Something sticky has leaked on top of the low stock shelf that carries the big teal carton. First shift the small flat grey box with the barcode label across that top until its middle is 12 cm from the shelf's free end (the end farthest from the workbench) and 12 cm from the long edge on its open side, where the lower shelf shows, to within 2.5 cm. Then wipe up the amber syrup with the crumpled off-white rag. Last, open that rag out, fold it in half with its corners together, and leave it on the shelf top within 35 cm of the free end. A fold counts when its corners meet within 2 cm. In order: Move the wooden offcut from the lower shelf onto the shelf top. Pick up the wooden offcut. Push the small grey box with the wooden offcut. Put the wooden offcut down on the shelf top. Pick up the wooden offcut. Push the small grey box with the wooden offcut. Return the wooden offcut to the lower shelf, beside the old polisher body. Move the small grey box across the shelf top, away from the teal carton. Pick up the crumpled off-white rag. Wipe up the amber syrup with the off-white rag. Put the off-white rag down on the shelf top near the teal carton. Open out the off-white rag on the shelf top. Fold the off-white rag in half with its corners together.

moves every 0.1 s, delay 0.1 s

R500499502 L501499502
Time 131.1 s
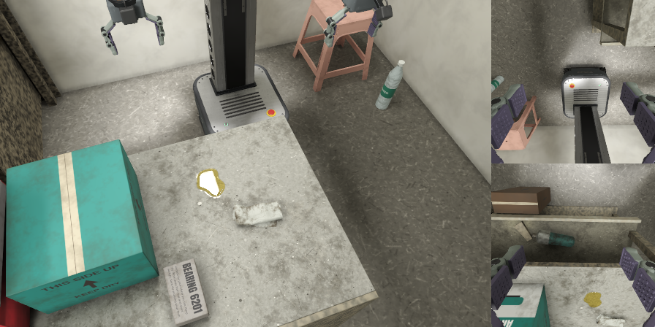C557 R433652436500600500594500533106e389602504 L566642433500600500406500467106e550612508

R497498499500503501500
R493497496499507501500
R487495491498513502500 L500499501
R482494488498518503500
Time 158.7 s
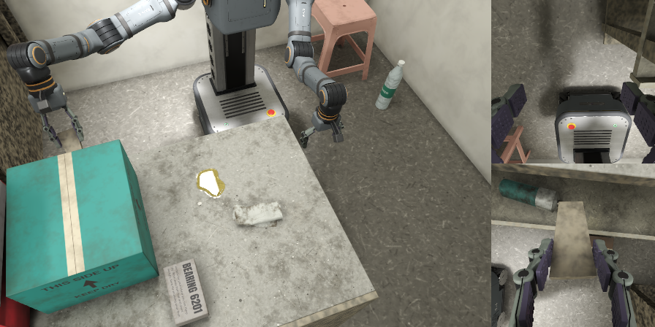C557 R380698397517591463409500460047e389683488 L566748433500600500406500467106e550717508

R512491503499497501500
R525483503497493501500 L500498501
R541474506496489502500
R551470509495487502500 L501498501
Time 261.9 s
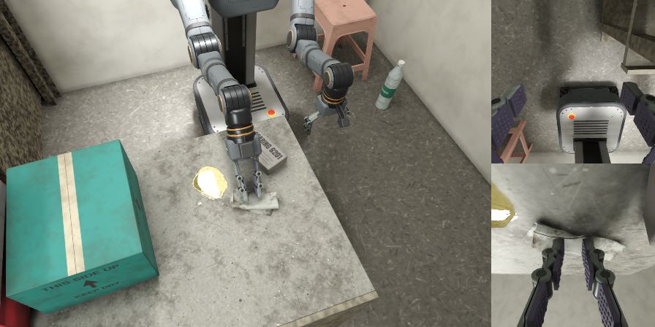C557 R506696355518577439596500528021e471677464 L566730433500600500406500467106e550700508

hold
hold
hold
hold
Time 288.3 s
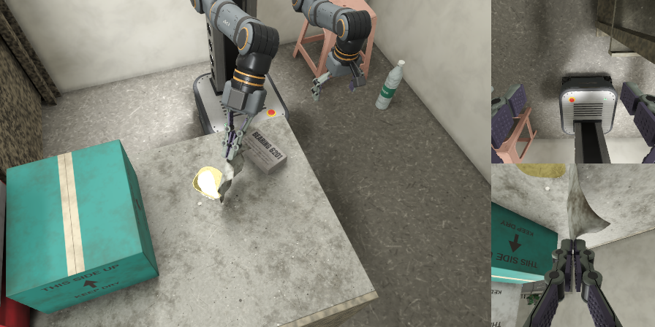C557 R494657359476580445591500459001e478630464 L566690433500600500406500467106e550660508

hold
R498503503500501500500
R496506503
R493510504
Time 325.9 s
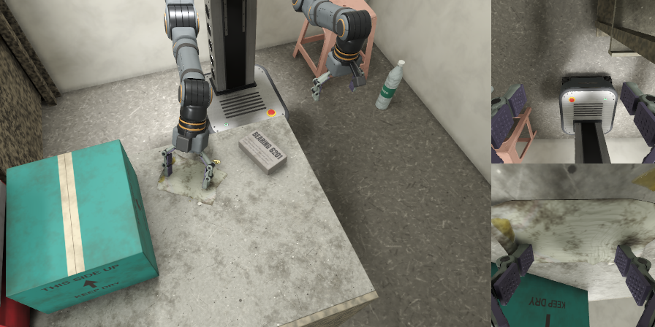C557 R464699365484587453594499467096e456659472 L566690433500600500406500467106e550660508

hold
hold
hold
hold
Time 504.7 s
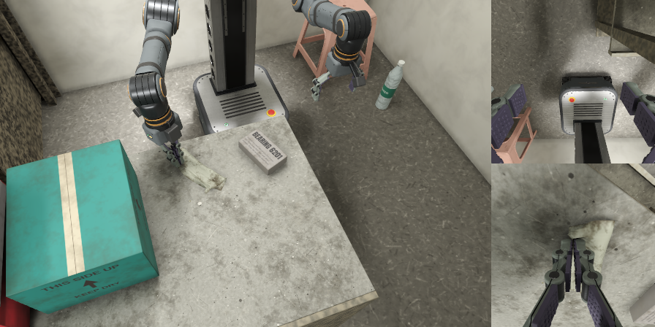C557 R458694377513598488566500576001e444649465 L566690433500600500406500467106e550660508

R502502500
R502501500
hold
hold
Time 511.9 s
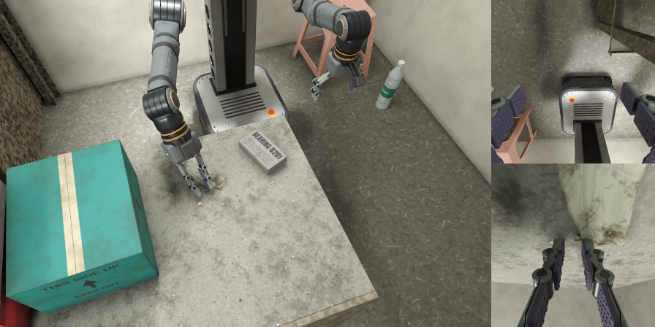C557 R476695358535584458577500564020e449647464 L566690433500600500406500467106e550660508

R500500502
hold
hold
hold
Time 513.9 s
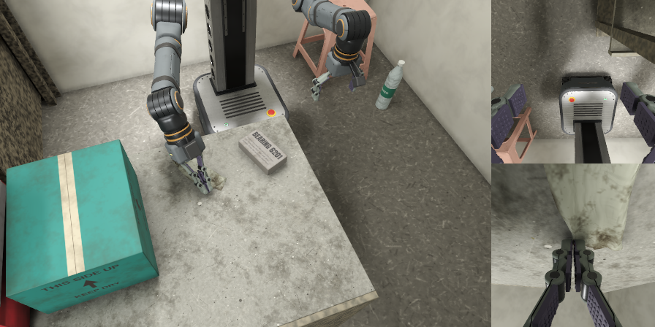C557 R477696359534584458577501563001e450648465 L566690433500600500406500467106e550660508

hold
R501498502
R502497503
R503496503500500499500
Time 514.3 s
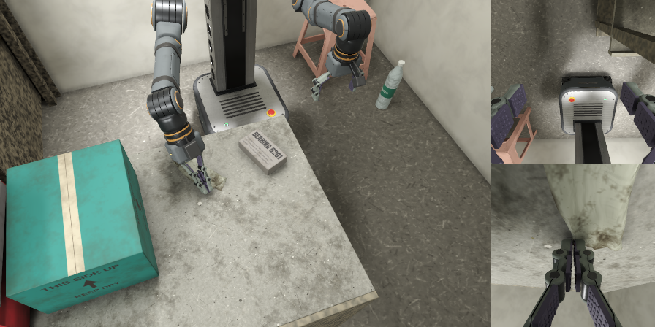C557 R477696359534584458577501564001e450648465 L566690433500600500406500467106e550660508

R504494504
R503493504
R504493504
R505494504
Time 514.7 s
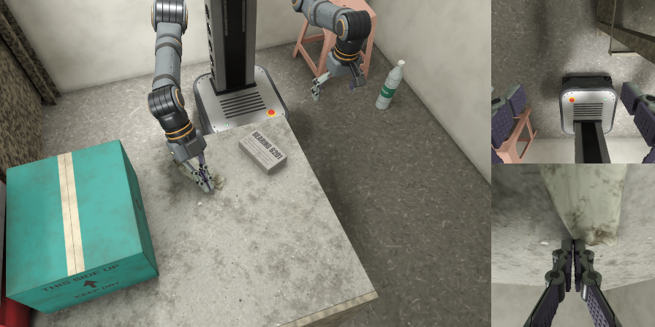C557 R478695360535584458577500564001e450649465 L566690433500600500406500467106e550660508

R506494504
R506494504
R506494504
R506495503
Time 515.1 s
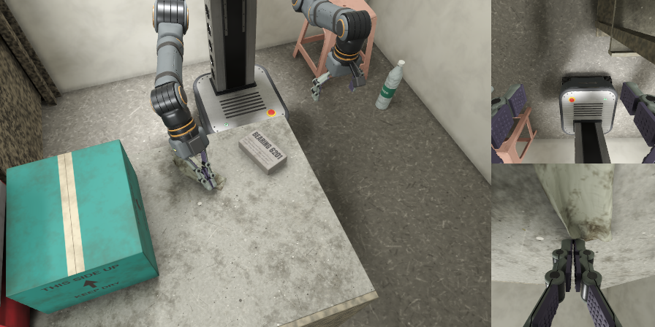C557 R480693361535584458577500564001e450650466 L566690433500600500406500467106e550660508

R505496503
hold
hold
hold
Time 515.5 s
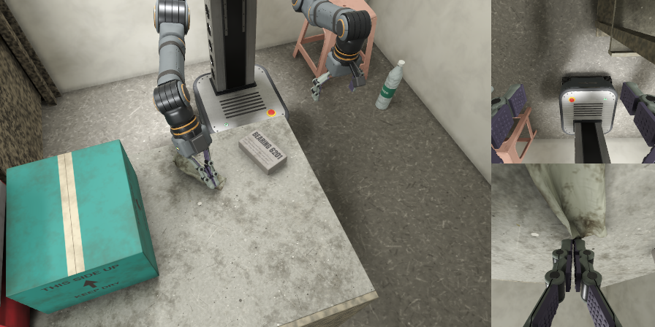C557 R482693361535584458577500564001e451650466 L566690433500600500406500467106e550660508

hold
hold
hold
hold
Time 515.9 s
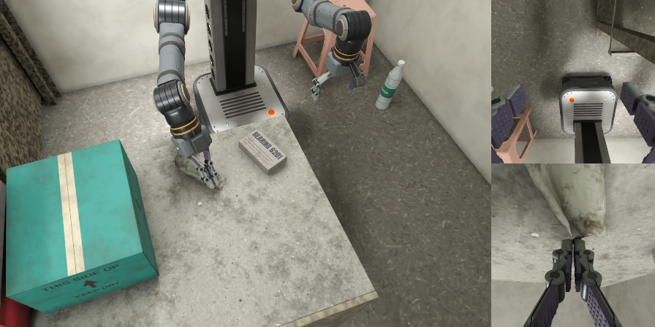C557 R481693361535584458577500564001e451650466 L566690433500600500406500467106e550660508

R502498502
R503498502
R505499502
R506499502
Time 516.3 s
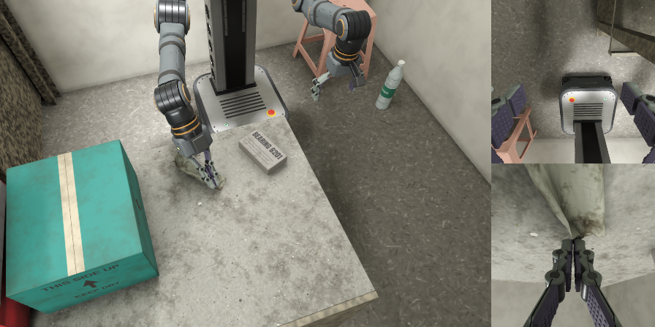C557 R482693361535584458577500564001e451650466 L566690433500600500406500467106e550660508

R506500502500501500500
R505501502
R504502501
R502503501
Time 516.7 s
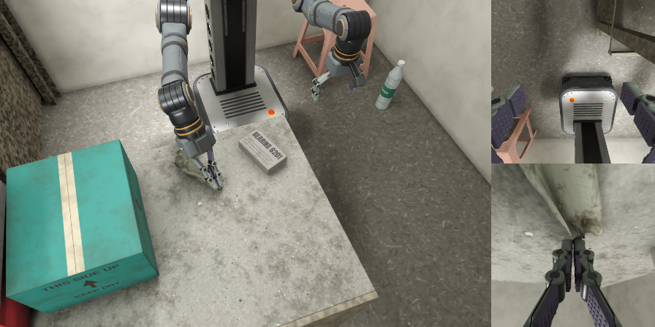C557 R484693361534584458578500563001e452650466 L566690433500600500406500467106e550660508

R502502501
R501502501
hold
hold
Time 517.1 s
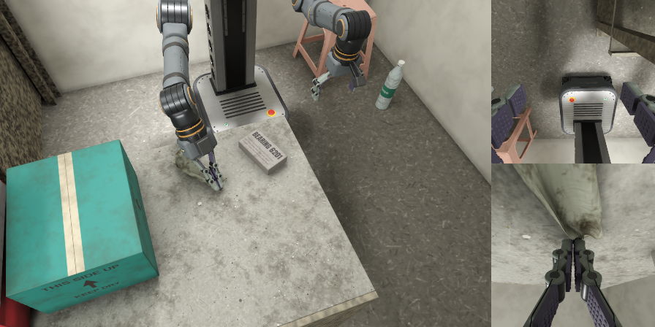C557 R484695361535584458578500563001e453650466 L566690433500600500406500467106e550660508

hold
hold
hold
hold
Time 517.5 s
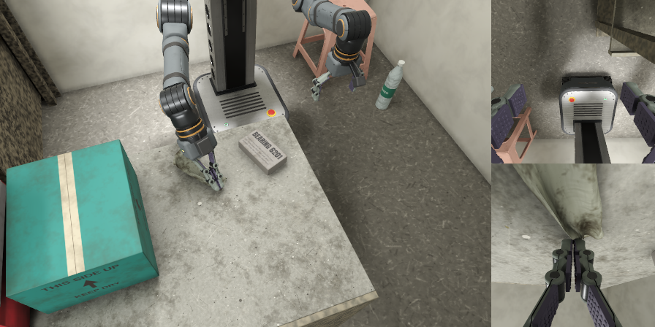C557 R484695361535584458578500563001e453650466 L566690433500600500406500467106e550660508

hold
R500499502500499501519
R499499501
hold
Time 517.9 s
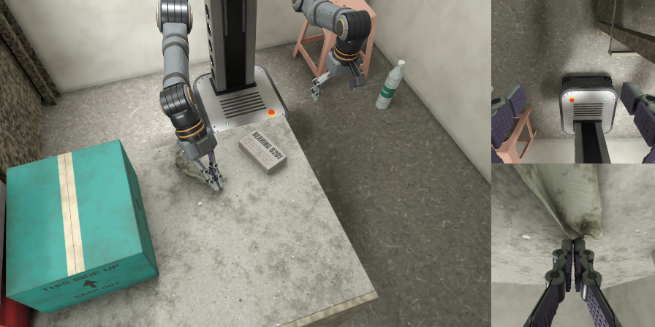C557 R484695361534584458577500563001e453650466 L566690433500600500406500467106e550660508

R498500501
R498499501
R498498501
hold
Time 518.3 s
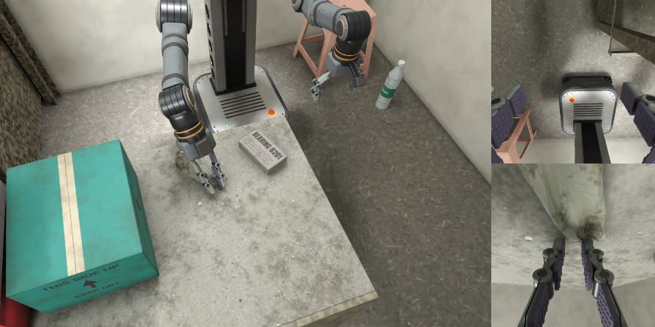C557 R483695360534584458577500564020e453649465 L566690433500600500406500467106e550660508

R500498501
hold
hold
R501497502
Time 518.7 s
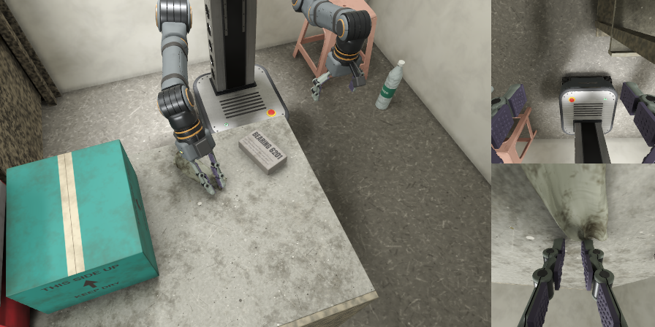C557 R483695360534584458577500564020e453649465 L566690433500600500406500467106e550660508

R501496502
R501495502
R500494502
R500493502
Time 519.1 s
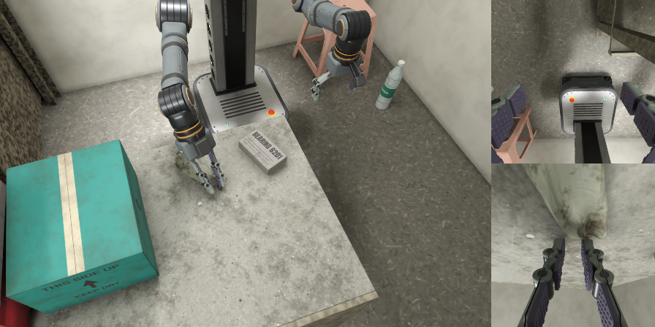C557 R483694360534584458577500564020e453649465 L566690433500600500406500467106e550660508

R500492502
R500490502500500501500
R500487502501500501500
R500485502501500501500
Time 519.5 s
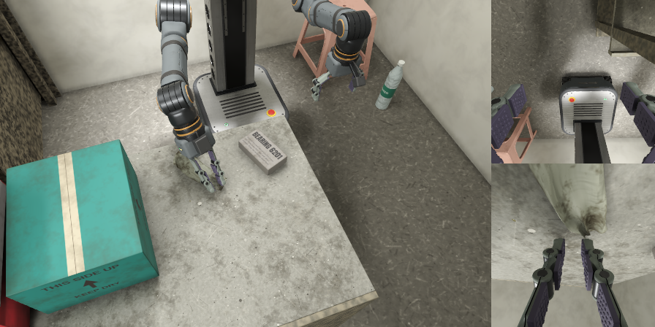C557 R483692360534584458577500564020e453648465 L566690433500600500406500467106e550660508

R500484502502500501500
R500486502
R500489502501500501500
R501493502
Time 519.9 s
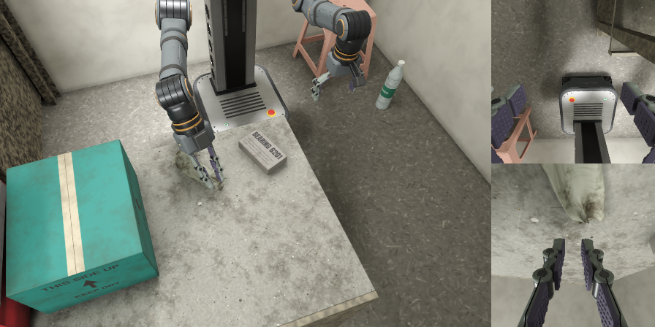C557 R483687360533586460577500564020e453646464 L566690433500600500406500467106e550660508

R501495502
hold
hold
hold
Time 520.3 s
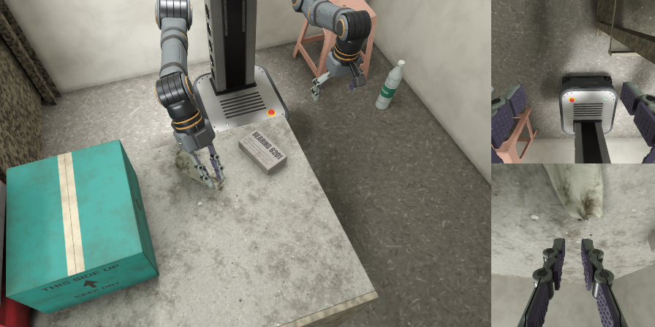C557 R483686360533586460577500564020e453645463 L566690433500600500406500467106e550660508

R495495506502500502508
R490490510504500503521
R483485515506500505500
R480483518507501506528
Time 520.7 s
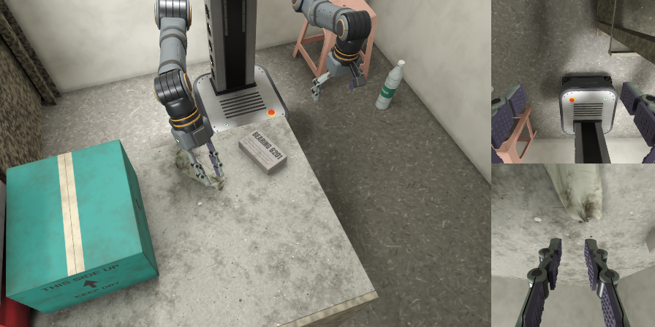C557 R481684362531588463577500564034e453645463 L566690433500600500406500467106e550660508

R477484520508501507500
R476487522509500508525
R475492523510500508500
R474496524511500508533
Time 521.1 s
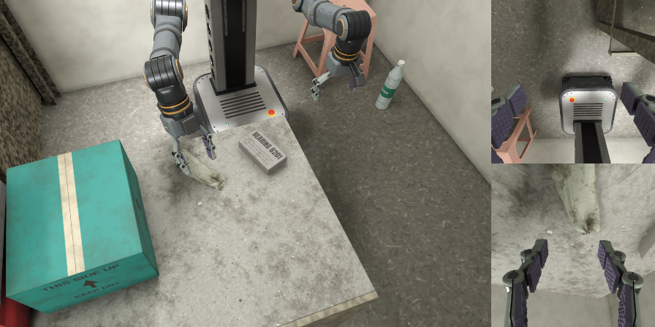C557 R473679368523593471578501563066e450646464 L566690433500600500406500467106e550660508

R473499525512500508500
R473501525511500509521
R477502522510500508500
R482502518508500507500
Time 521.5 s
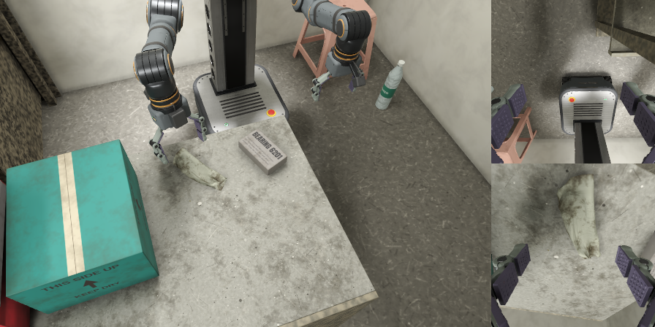C557 R464679376513598483578500563103e448646464 L566690433500600500406500467106e550660508

R489500512
hold
hold
hold
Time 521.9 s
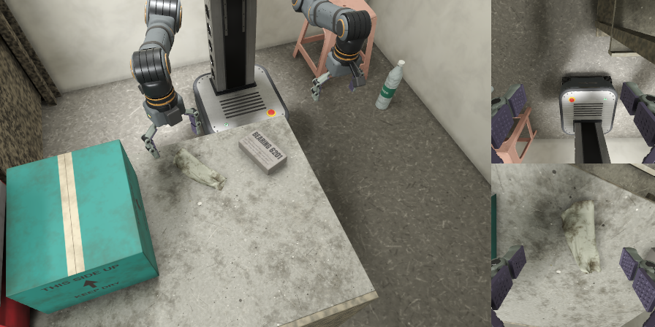C557 R460680380509599489578500563106e446647464 L566690433500600500406500467106e550660508

hold
hold
hold
R501499501
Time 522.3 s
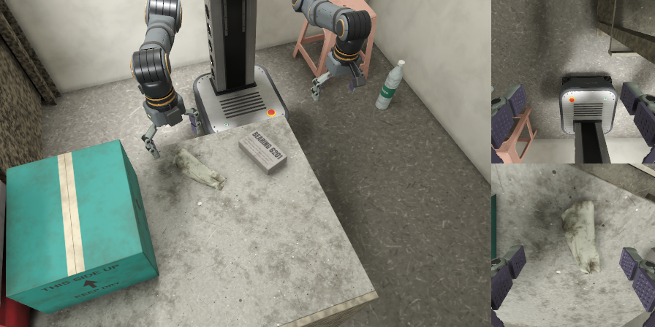C557 R460680380509599489577500563106e446646464 L566690433500600500406500467106e550660508

hold
hold
hold
R500497508497501498500
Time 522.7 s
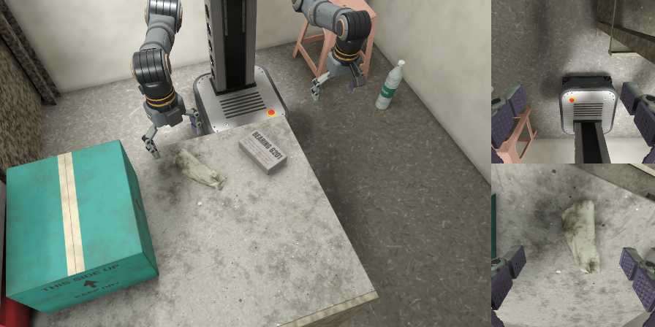C557 R460680379509599489577500563106e447646464 L566690433500600500406500467106e550660508

R499495516494502495500
R498493525490503492500
R498491531487503490500
R498490534486503490500
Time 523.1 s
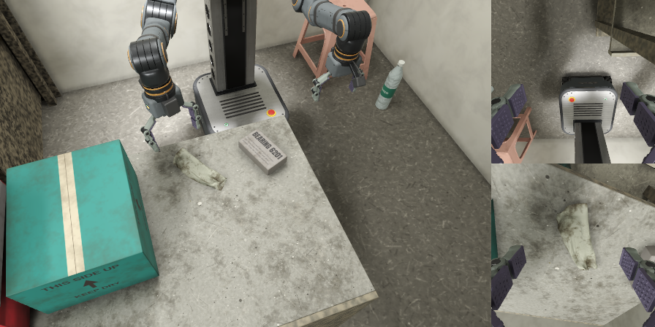C557 R459678385514597480579501561106e441654468 L566690433500600500406500467106e550660508

R498490535486502489500
R498490534486502489500
R499490534487502489500
R499491531488502490500
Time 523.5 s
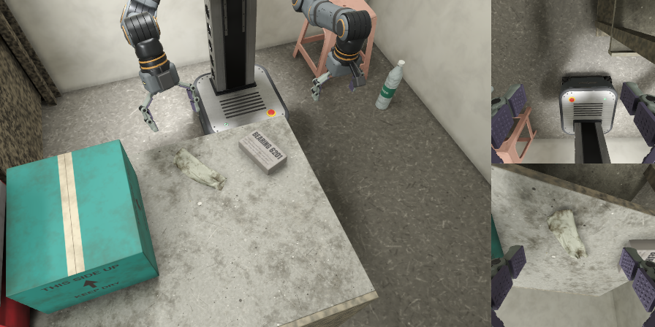C557 R458675396525589462581502558106e422664482 L566690433500600500406500467106e550660508

R500492526491502491500
R501495516495501494500
hold
hold
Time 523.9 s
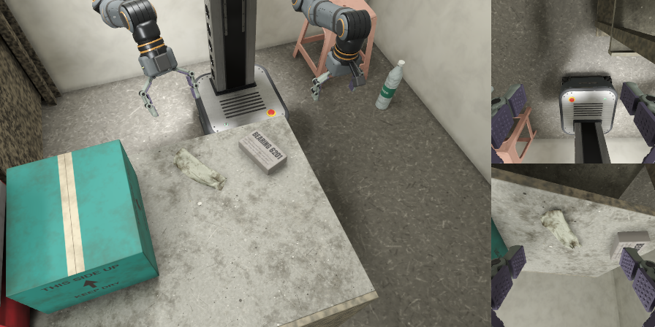C557 R458673404531582452583501556106e401659494 L566690433500600500406500467106e550660508

hold
hold
hold
hold
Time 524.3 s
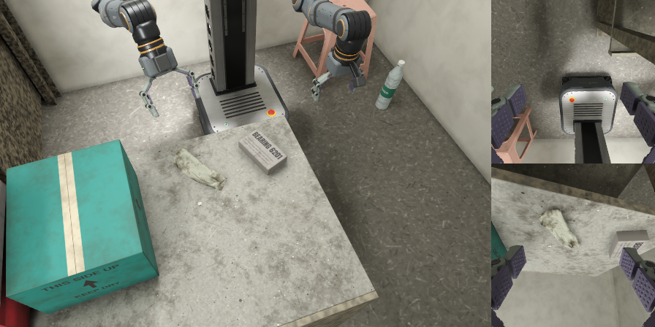C557 R458673404532582453583500556106e401658494 L566690433500600500406500467106e550660508

R500499502
R499499502
hold
hold
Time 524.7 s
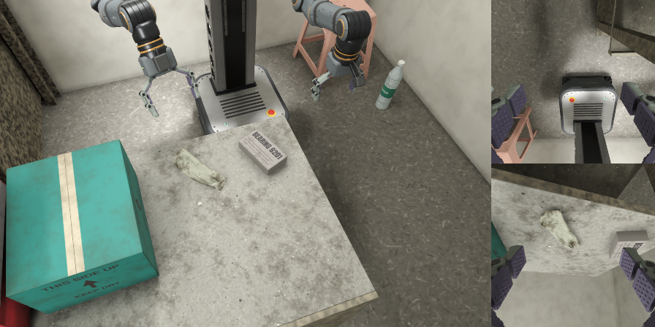C557 R458673404532582453583500556106e400658495 L566690433500600500406500467106e550660508

hold
hold
hold
hold
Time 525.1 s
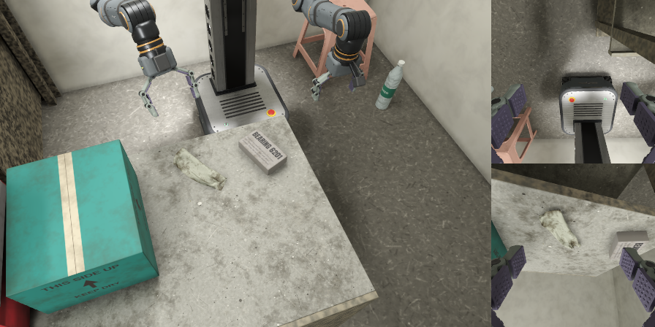C557 R458673404532582453583500556106e400658495 L566690433500600500406500467106e550660508

hold
hold
hold
hold
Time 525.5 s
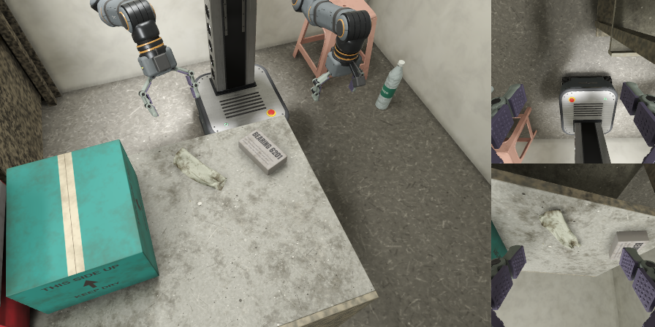C557 R458673404532582453583500556106e400658495 L566690433500600500406500467106e550660508

hold
hold
hold
hold
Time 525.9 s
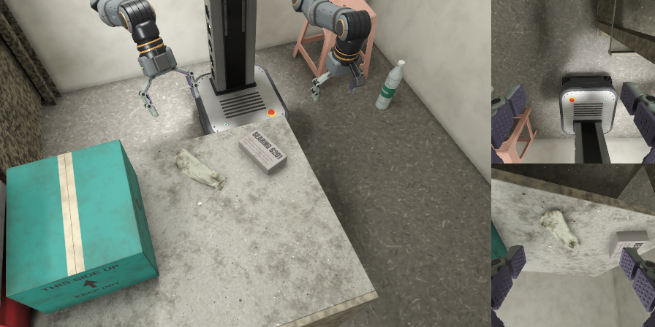C557 R458673404532582453583500556106e400658495 L566690433500600500406500467106e550660508

hold
hold
hold
hold
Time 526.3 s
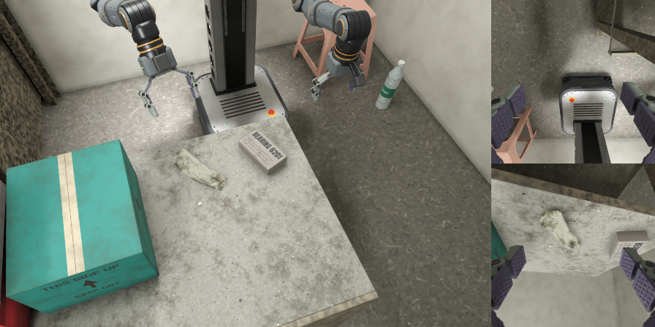C557 R458673404532582453583500556106e400658495 L566690433500600500406500467106e550660508

done
